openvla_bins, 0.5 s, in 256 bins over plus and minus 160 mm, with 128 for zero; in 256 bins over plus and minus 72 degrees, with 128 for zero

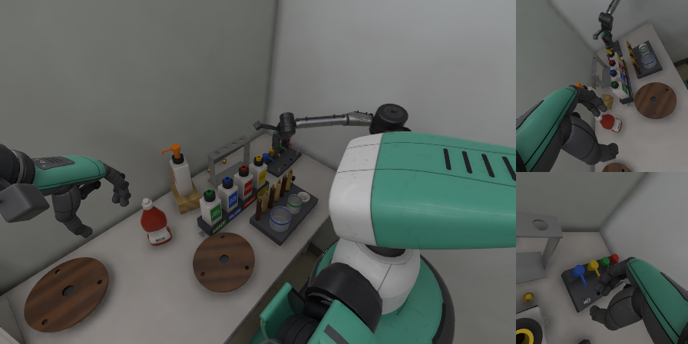R 77 -92 1014, -7 73 68, 5 -68 73, 23, tips 15 28 125, 24 66 126, 6 66 125, -10 40 66, -21 39 59. L -256 68 392, -7 72 69, -37 62 -69, 53, tips 16 -13 125, 24 -81 126, 7 -81 126, -10 -40 66, -21 -39 60. Base. Camera 800, 7 -72 -69

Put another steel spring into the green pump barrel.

149 159 196 127 139 138 61 128 128 128 128 128 128 128 128 128 128 128 128 128 128 128 128 128 128 128 128 128 143 128 128 128 128 128 128 128 128 128 128 128 128 128 128 128 128 128 128
